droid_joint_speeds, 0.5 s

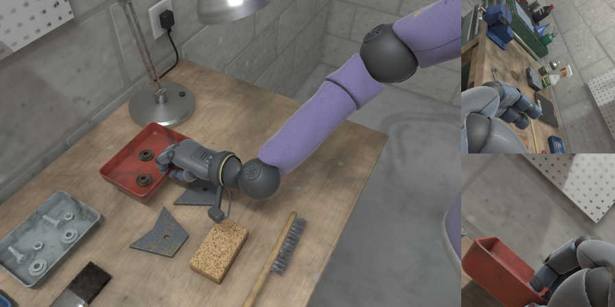R joints 25 39 -54 70 143 65 -66, 525 -468 64, 45 -43 -79, 56 -55 62, 0, tips 17 33 104, 26 46 106, 7 46 106. L joints -18 1 -12 125 22 -28 83, 411 100 265, 53 -84 5, -81 -49 33, 83, tips 17 11 104, 26 -92 107, 7 -92 107. Torso joints 549. Camera 502 12 644, -13 -65 -75, -98 22 -2

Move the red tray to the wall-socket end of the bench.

[-0.49, 0.41, -0.03, 0.74, -0.06, 0.41, 0.17, 1.00, 0.000, 0.000, 0.000, 0.000, 0.000, 0.000, 0.000, 0.000, 0.000, 0.00, 0.00, 0.00, -0.01, 0.00, 0.00, 0.00, 0.00, 0.000, 0.000, 0.000, 0.000, 0.000, 0.000, 0.000, 0.000, 0.000, 0.001]
